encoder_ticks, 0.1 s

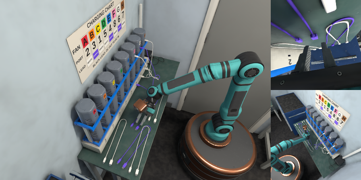R joints -25 4 121 70 49 -108, 581 419 822, 6 81 -59, -100 7 0, 26. Camera 308 947 1833, 33 -57 -75, -87 -50 0
1761,2088,3426,2843,2603,824,26

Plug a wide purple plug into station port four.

1759,2094,3427,2849,2598,817,26
